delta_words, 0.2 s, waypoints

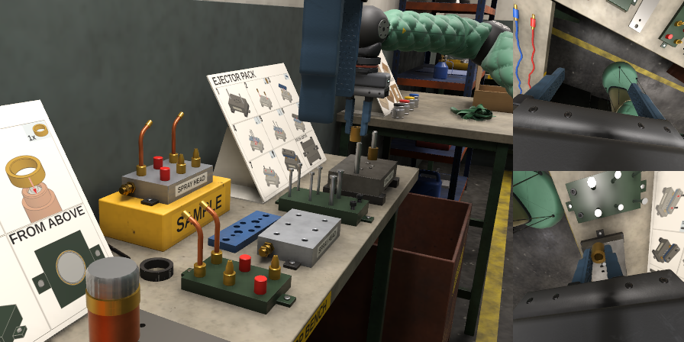R 223 231 1127, 0 100 0, -90 0 43, 22. L 55 51 381, 0 100 0, 27 0 96, 110. Camera 403, 1 28 96, 100 -4 0

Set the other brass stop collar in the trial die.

R right 21 up 1 away 43 tipaway 0 close 22 L away 1 tipaway 0
